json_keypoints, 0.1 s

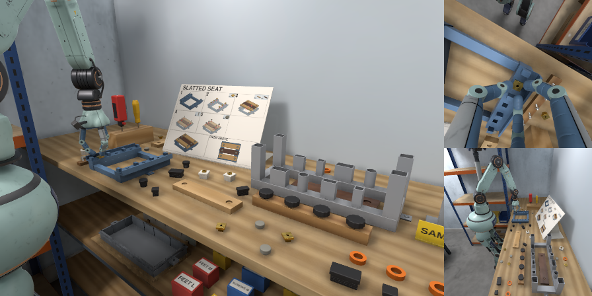R 323 189 59, 0 0 -100, 3 100 0, 22, tips 0 -19 146, 17 10 146, -17 10 146. Base. Camera -107 -726 354, 74 60 -30, 63 -78 -2
{"arm": {"points": [323.0, 188.9, 179.3, 322.2, 167.6, 59.4, 323.5, 209.8, 59.3], "thumb": [0.0, -18.8, 146.2], "index": [16.8, 9.8, 146.5], "middle": [-16.5, 9.5, 146.3]}, "base": [0.0, 0.0, 0.000]}

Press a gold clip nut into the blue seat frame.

{"arm": {"points": [323.0, 188.4, 182.0, 322.3, 171.0, 62.1, 323.4, 205.4, 62.0], "thumb": [0.0, -15.3, 146.0], "index": [13.4, 8.1, 146.3], "middle": [-12.6, 7.5, 146.3]}}
